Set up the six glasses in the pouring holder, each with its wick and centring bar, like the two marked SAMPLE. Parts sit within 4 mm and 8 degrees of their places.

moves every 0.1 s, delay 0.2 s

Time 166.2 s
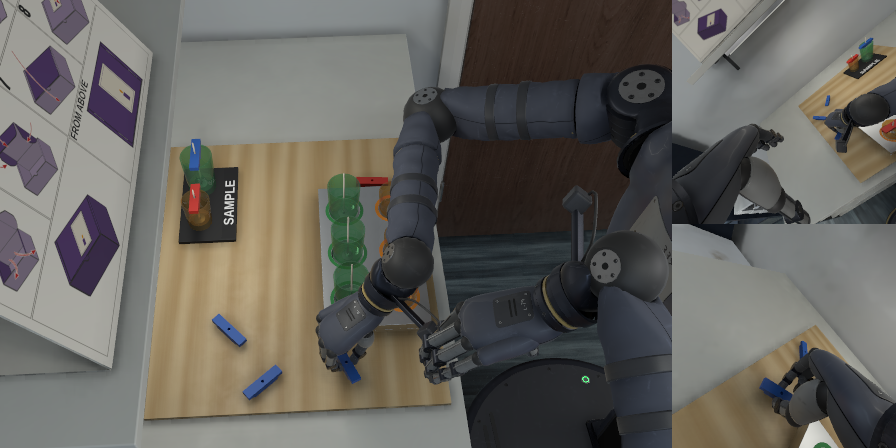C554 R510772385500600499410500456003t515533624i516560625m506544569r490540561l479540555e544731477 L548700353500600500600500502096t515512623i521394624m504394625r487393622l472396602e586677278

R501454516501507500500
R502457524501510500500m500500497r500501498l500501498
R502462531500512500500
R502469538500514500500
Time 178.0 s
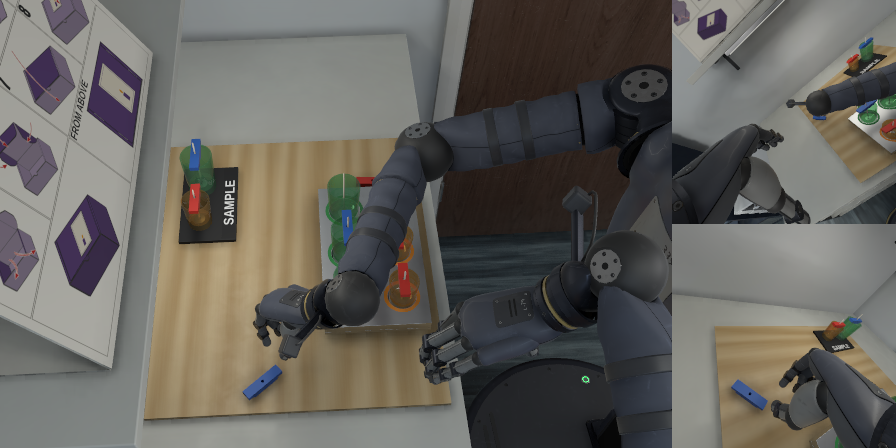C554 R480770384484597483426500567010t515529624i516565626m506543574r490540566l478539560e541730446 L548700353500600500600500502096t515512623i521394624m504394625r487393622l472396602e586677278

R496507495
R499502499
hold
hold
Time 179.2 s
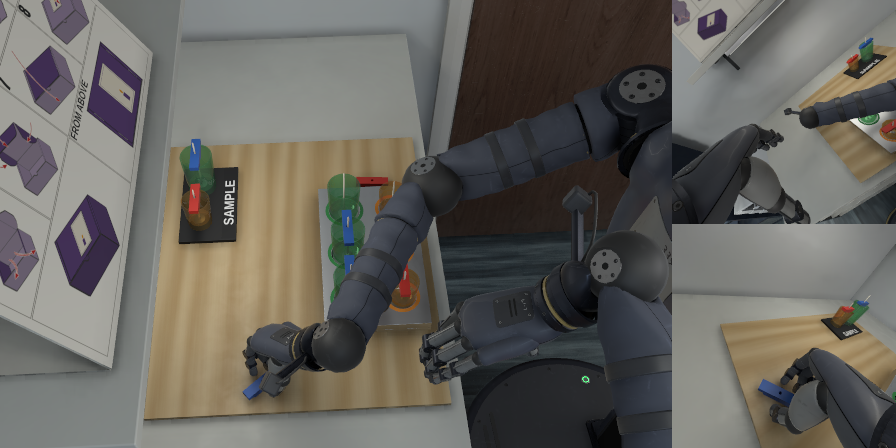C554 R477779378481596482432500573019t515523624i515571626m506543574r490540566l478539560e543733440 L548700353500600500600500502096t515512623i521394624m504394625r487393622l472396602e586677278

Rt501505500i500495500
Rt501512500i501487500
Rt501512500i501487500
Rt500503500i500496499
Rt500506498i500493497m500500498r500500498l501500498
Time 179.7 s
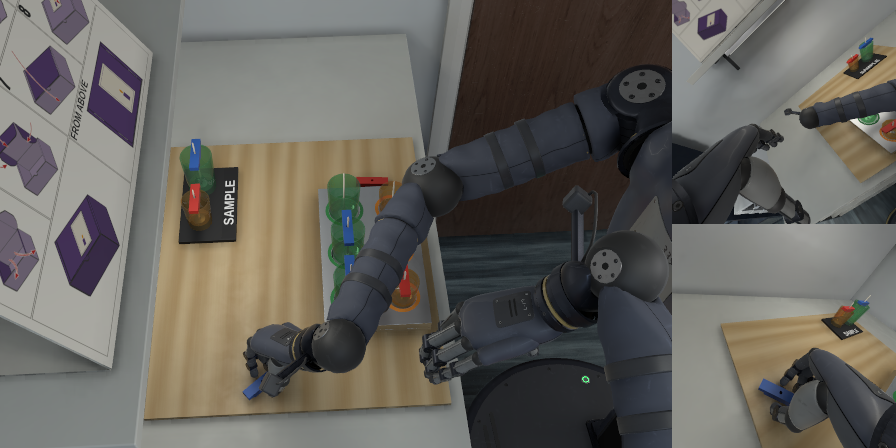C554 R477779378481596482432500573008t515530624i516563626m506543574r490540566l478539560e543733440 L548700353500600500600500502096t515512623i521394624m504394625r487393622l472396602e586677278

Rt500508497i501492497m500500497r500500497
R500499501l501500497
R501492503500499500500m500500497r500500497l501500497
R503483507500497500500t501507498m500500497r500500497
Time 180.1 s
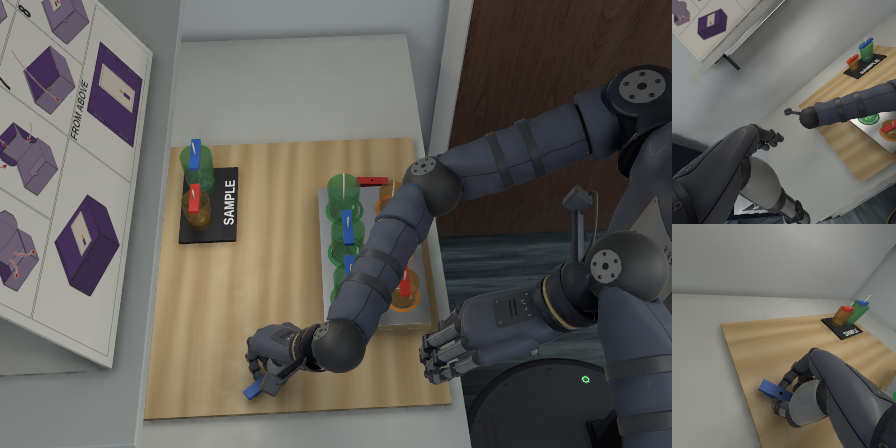C554 R477779378481597482432500573004t515533624i516560625m506543572r490540564l479539558e543733440 L548700353500600500600500502096t515512623i521394624m504394625r487393622l472396602e586677278

R508475518500494500500m500500497l500500498e493490530
R512471531500491500500m500500497r500500497l500500498
R514471540500489500500
R516475545500487499500m500500497r500501497l500501498
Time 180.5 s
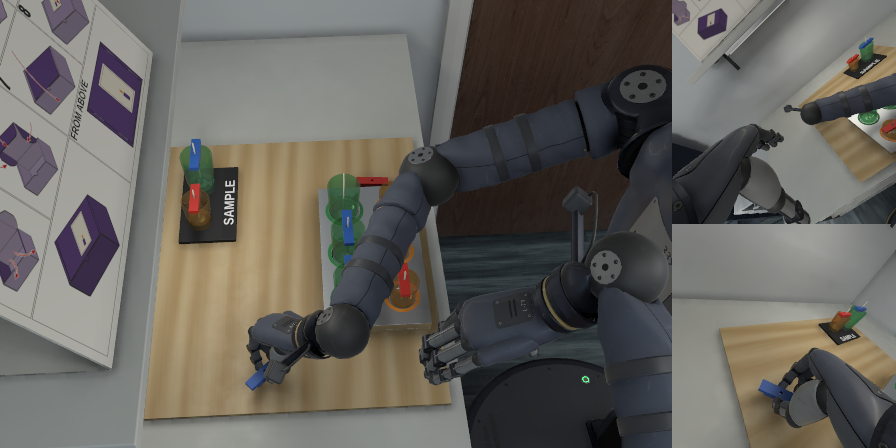C554 R479771384482596481427500568004t515533624i516560625m506544569r490540561l479539555e541730452 L548700353500600500600500502096t515512623i521394624m504394625r487393622l472396602e586677278

R518477547500486499500
R518479547500485500500m500500497r500501498l500501498e513491562
R518480547500485500500e518489561
R518481548500485499500e523488559
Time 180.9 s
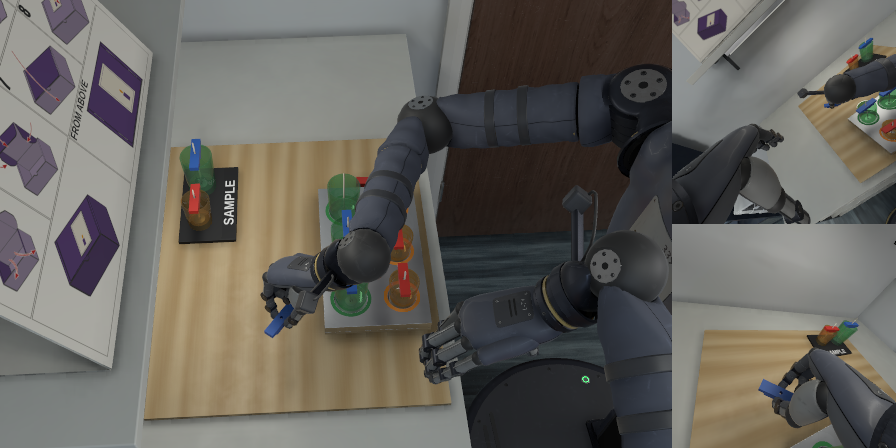C554 R487761403486596478415500553004t515533624i516560625m506544566r490541558l479540553e544728478 L548700353500600500600500502096t515512623i521394624m504394625r487393622l472396602e586677278

R519482549500485499500m500501498r499501499l500501499
R518482548500486500500
R518482548500486500500
R518483548500485499500r500502499
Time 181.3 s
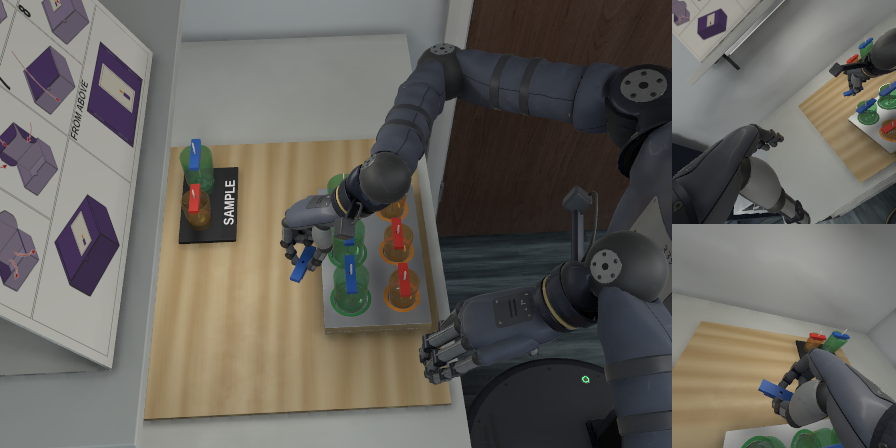C554 R495752424491596475406500533004t515533624i516560625m507544563r490541557l478541552e556723503 L548700353500600500600500502096t515512623i521394624m504394625r487393622l472396602e586677278

R518484548500485499500
R518486548500485500500
R517489546500486500500
R515493541500488500500
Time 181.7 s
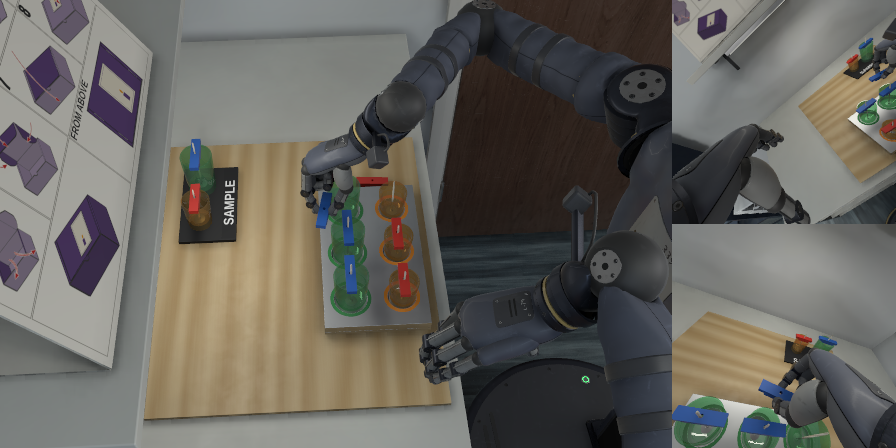C554 R503745444497597474401500512004t515533624i516560625m507545563r490543556l478541551e575716522 L548700353500600500600500502096t515512623i521394624m504394625r487393622l472396602e586677278

R511500529500491500500
R506505517500495500500
R502506507500498499500
hold
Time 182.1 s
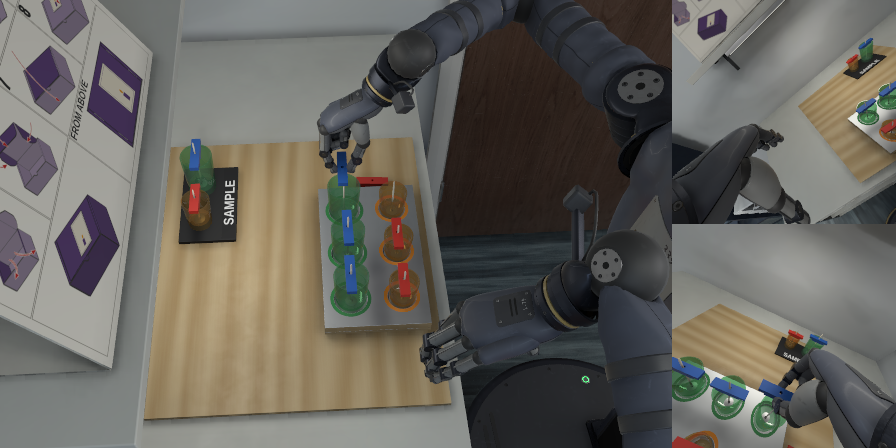C554 R508744460501596474400499496004t515533624i516560625m507545563r490543556l478541551e590711530 L548699353500600500600500502096t515512623i521394624m504394625r487393622l472396602e586677278

hold
hold
R500505500500501501500
R499512500
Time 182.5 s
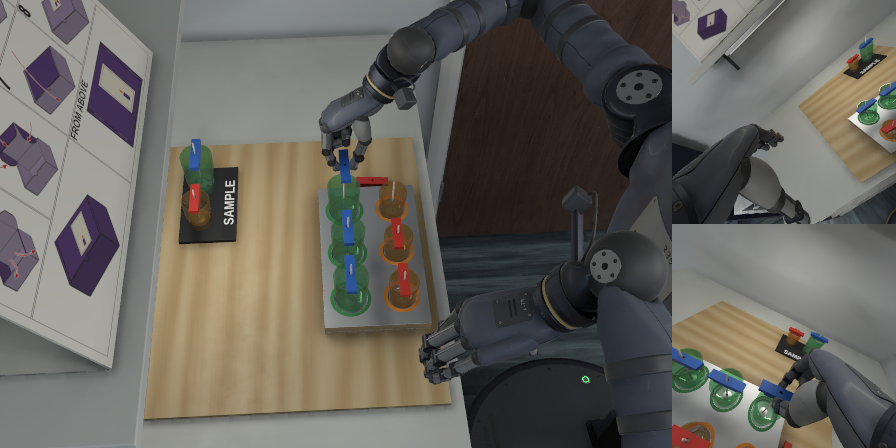C554 R509745461502596474400500495004t515533624i516560625m507545563r490543556l478541551e590711531 L548700353500600500600500502096t515512623i521394624m504394625r487393622l472396602e586677278

R500516500
R500517500
R500517500
R501515500
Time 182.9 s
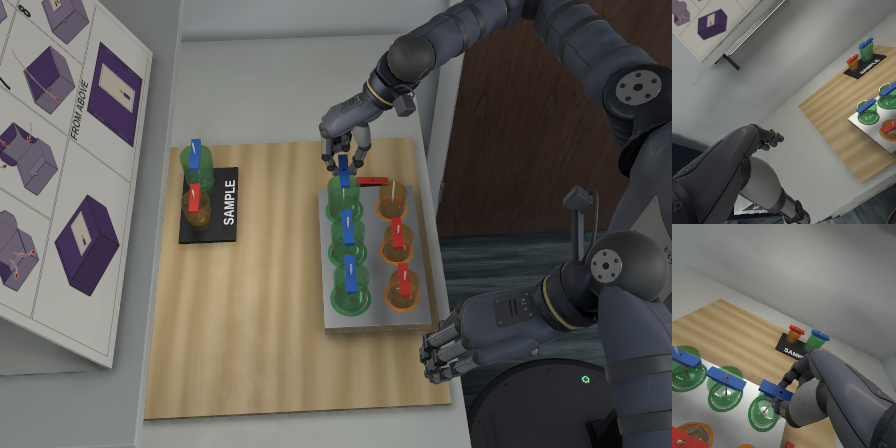C554 R508750461501596474400499495004t515533624i516560625m507545563r490543556l478541551e591712531 L548700353500600500600500502096t515512623i521394624m504394625r487393622l472396602e586677278

R501512500
R500508500
R500504500
hold
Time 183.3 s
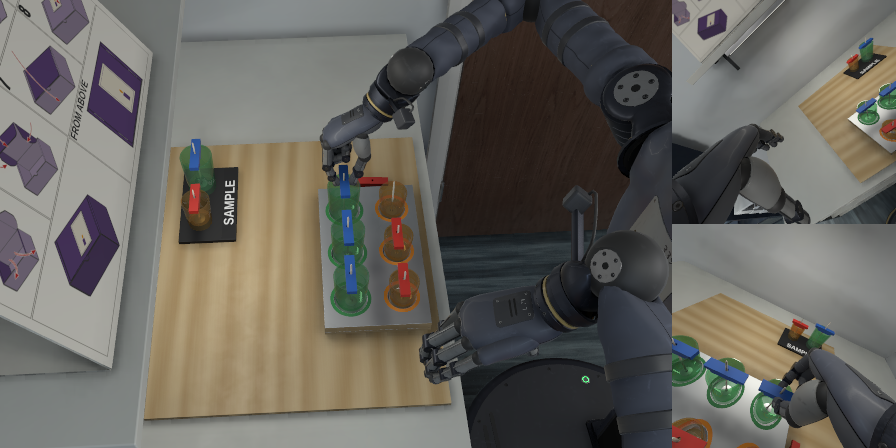C554 R509756461501596474400500496004t515533624i516560625m507545563r490543556l478541551e591713531 L548700353500600500600500502096t515512623i521394624m504394625r487393622l472396602e586677278

hold
hold
R500499500t500504499i500496499
Rt500501500i500499500
Rt500498500i500501500
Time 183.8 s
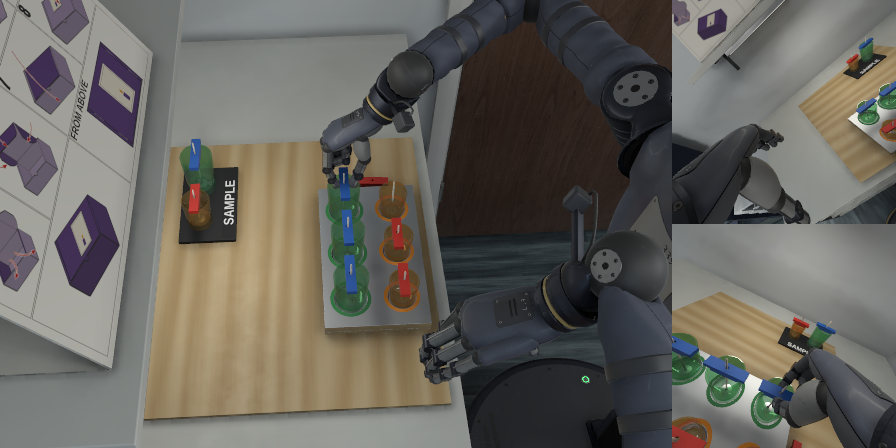C554 R509757461501596474400499496004t515533624i516560625m507545563r490543556l478541551e591713531 L548700353500600500600500502096t515512623i521394624m504394625r487393622l472396602e586677278

R500498500t500497500i500503500
R500492500
R501484500
R503475503502501500500t500499500i500502500m500499504r500498504l500499501
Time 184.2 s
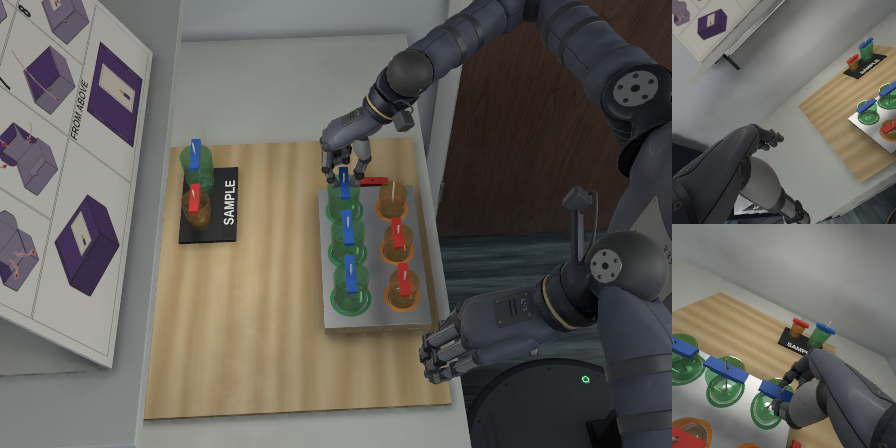C554 R508755461501596474400499496008t515531624i516563625m507545563r490543556l478541551e591713531 L548700353500600500600500502096t515512623i521394624m504394625r487393622l472396602e586677278

R505469506503501500500t500499500l501498505
R509477512505501500500m500499508r500498507l500499504
R513491518508501500500l500499503
R518508523510502500500t500499501l500500502
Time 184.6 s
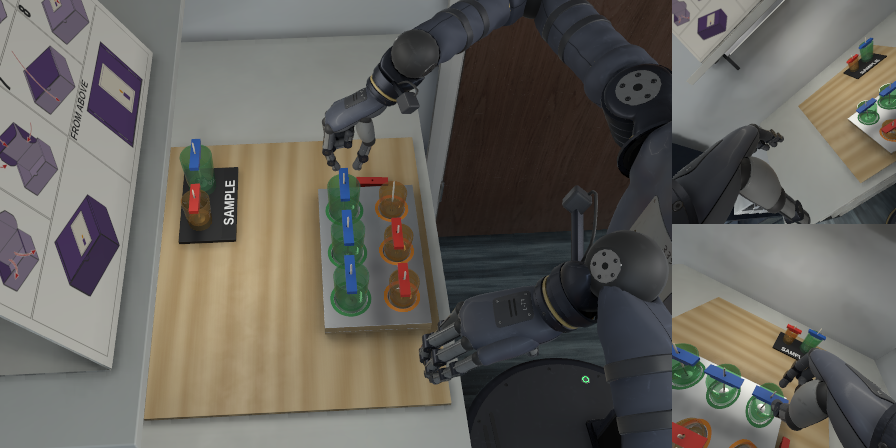C554 R511744464500598478400499497009t515530624i516565625m507543567r490541560l478540555e593710532 L548700353500600500600500502096t515512623i521394624m504394625r487393622l472396602e586677278

R520522526511502500500m500501503r500500502
R519533525510502500500m500500502r500500502l501500502
R516539521509502499500m500500502r500500502
R511541515506501499500m500500502r500500502l500500502
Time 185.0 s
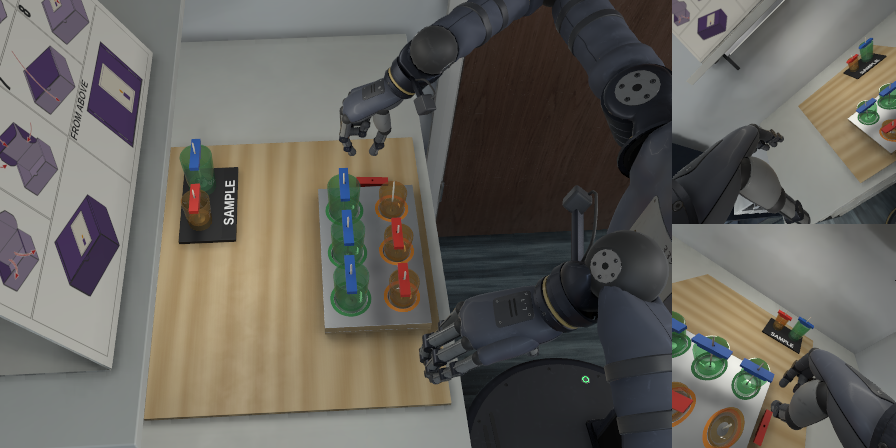C554 R518752475499600493400499500011t515529625i516565625m507544572r490541564l478540557e602706534 L548700353500600500600500502096t515512623i521394624m504394625r487393622l472396602e586677278

R506539509504500500500l500500502
R503530505
R501520501
R501509500
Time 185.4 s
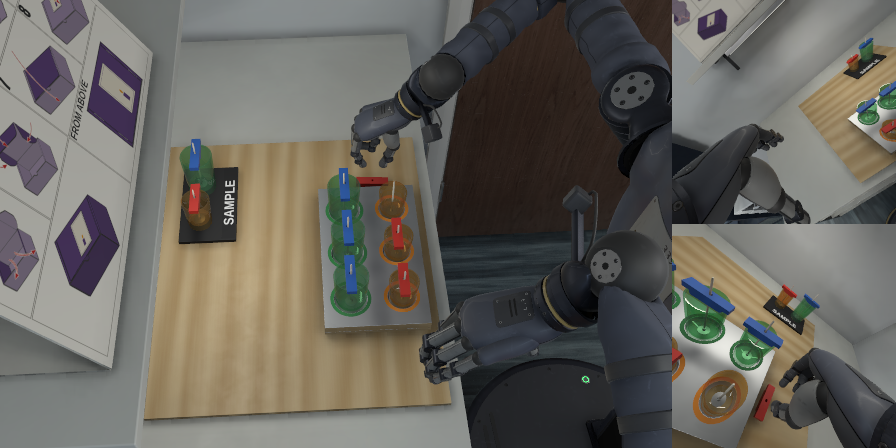C554 R522769480500600500400500501011t515529625i516565625m507544574r490541566l478539559e605706535 L548700353500600500600500502096t515512623i521394624m504394625r487393622l472396602e586677278

hold
R500500500
hold
Rt500496500i499503500
R500502500t500488500i499512500
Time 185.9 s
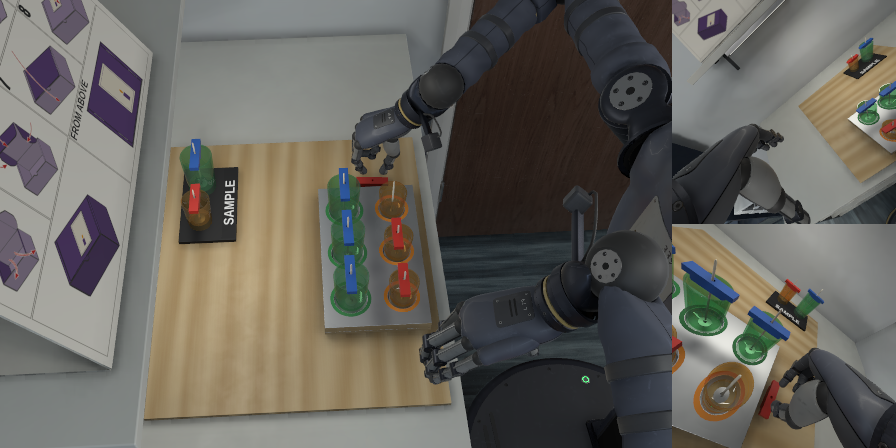C554 R522771480500600500400500501011t515529625i516565625m507544574r490541566l478539559e604706535 L548700353500600500600500502096t515512623i521394624m504394625r487393622l472396602e586677278

R500504500t500480500i499520500
R500508500501501500500t500476500i500524500
R500510500
R500511500t500490499
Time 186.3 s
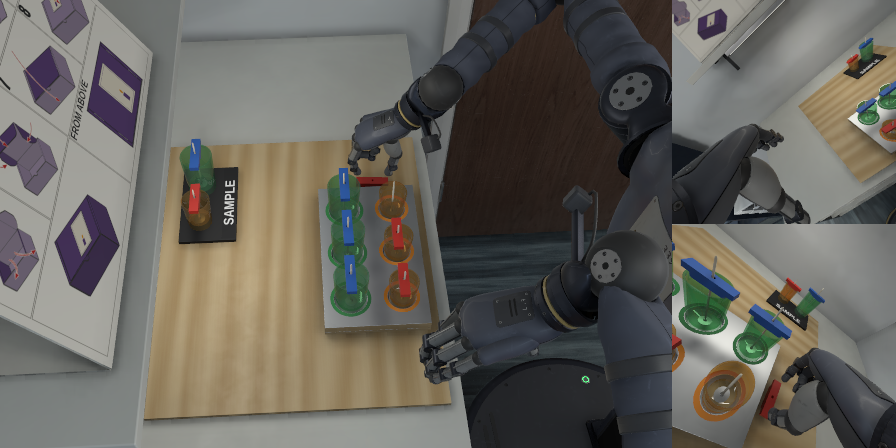C554 R522773480500600500400500501038t515511625i515584626m507544574r490541566l478539559e604707535 L548700353500600500600500502096t515512623i521394624m504394625r487393622l472396602e586677278

R500511501
R500510500
R500507500
R500505500500500499500
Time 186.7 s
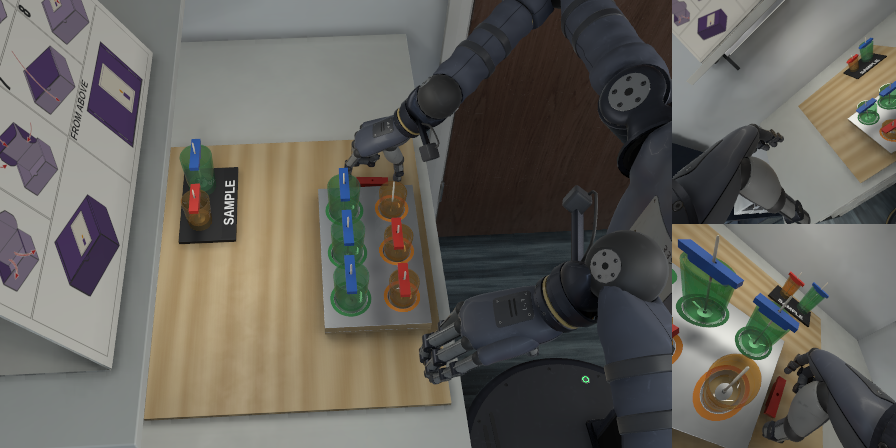C554 R522778480500600500400500501052t515501624i515592626m507544574r490541566l478539559e603708534 L548700353500600500600500502096t515512623i521394624m504394625r487393622l472396602e586677278

R500504500
R500502500500500500500
hold
hold
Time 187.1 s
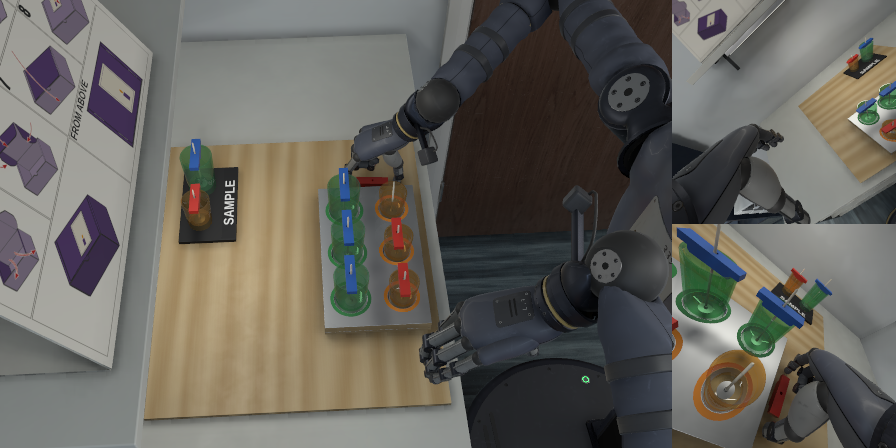C554 R522779480500600500400500501052t515501624i515592626m507544574r490541566l478539559e602709534 L548700353500600500600500502096t515512623i521394624m504394625r487393622l472396602e586677278

hold
Rt500509500i500493500
Rt500513500i500489500
Rt500513500i500489500
Rt500501500i500499500
Rt500504500i500496500m500500499r500500499l501500499
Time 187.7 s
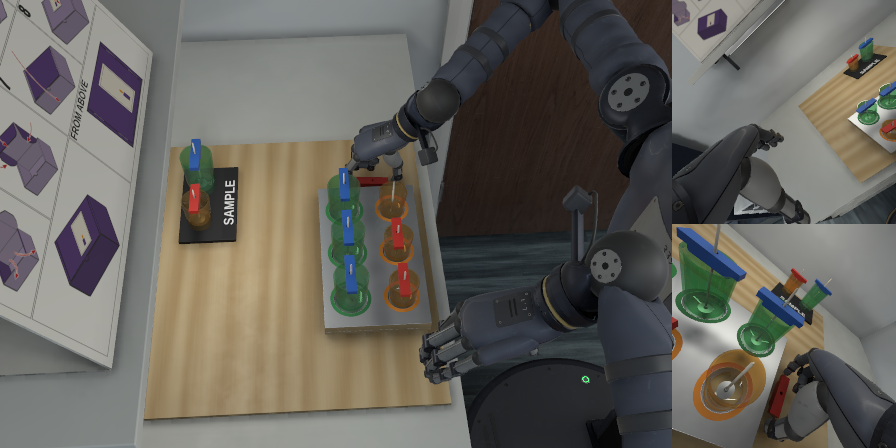C554 R522779480500600500400500501039t515510624i515584626m507544574r490541566l478539559e602709534 L548700353500600500600500502096t515512623i521394624m504394625r487393622l472396602e586677278

Rt501507500i501492500m500500497r500500497l501500497
R500495500500498500500
R501487500500495500500t501509499i501492499m500500497r500500497
R501475499500491500500m500500497r500500497l500500498
R501464498500487500500t500509499i500492499m500500497l500500498
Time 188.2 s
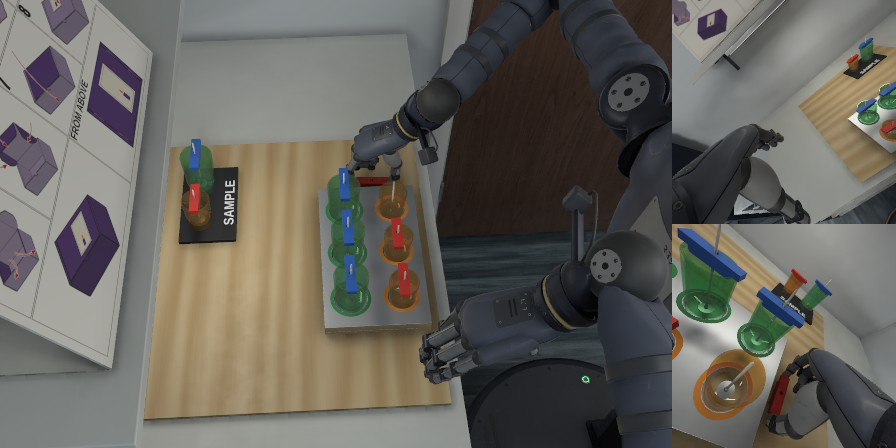C554 R522778480500600500400500499037t515512625i515583626m507544571r490541563l479539557e603707534 L548700353500600500600500502096t515512623i521394624m504394625r487393622l472396602e586677278

R501460498500484500500m500500497r500500497l500501498
R501462497500482500500
R501466497500481500500m500500497r500501497l500501498
R502470496500481500500
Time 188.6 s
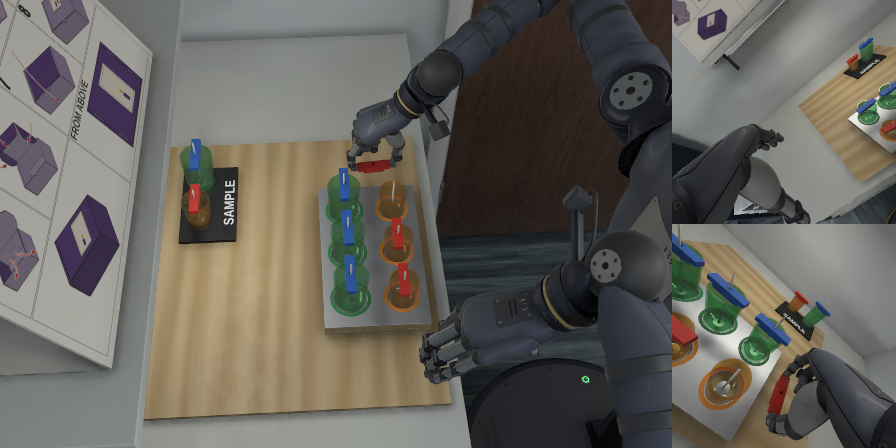C554 R522763479500600501402500479036t515512624i515583625m507544568r490540560l479540554e608702535 L548700353500600500600500502096t515512623i521394624m504394625r487393622l472396602e586677278

R502475494500481500500
R503480493500481500500m500500497r500501498l500501498
R503484493500481500500
R503487493500481499500
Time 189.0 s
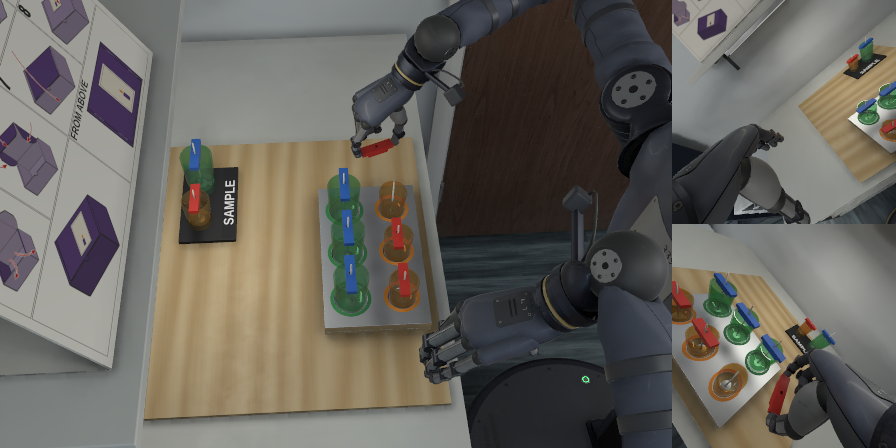C554 R523751477500600501412500452036t515512624i515583625m507544565r490541558l478541553e609701535 L548700353500600500600500502096t515512623i521394624m504394625r487393622l472396602e586677278

R504491491500481499500m500501499r499501499
R504494491500481500500
R504498490500481500500
R504500490500481500500
